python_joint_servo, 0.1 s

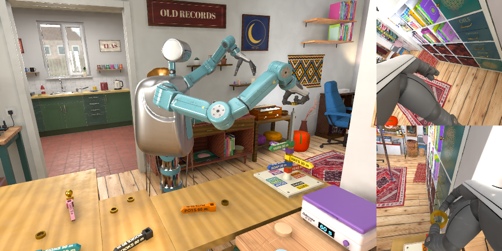R joints 76 32 -28 73 65 -84 32, 628 -226 372, -1 54 -84, 100 1 0, 15, tips 17 25 107, 17 67 108, 6 45 65. L joints 125 48 -77 101 87 -99 52, 468 229 495, 0 0 -100, -100 0 0, 96, tips 15 12 123, 21 -106 124, 4 -106 125. Torso joints 383. Base. Camera 278 -1252 559, -12 96 -26, 99 11 -3
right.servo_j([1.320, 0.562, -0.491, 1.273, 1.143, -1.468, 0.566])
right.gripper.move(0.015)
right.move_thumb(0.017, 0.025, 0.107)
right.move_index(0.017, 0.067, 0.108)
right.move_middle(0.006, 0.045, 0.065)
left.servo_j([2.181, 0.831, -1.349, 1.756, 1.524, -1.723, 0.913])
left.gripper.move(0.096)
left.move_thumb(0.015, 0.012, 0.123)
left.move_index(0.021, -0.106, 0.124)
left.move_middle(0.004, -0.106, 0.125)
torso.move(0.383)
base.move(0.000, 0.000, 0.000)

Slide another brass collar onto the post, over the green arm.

right.servo_j([1.293, 0.570, -0.486, 1.280, 1.143, -1.452, 0.555])
right.gripper.move(0.001)
right.move_thumb(0.016, 0.028, 0.106)
right.move_index(0.018, 0.062, 0.106)
right.move_middle(0.006, 0.045, 0.064)
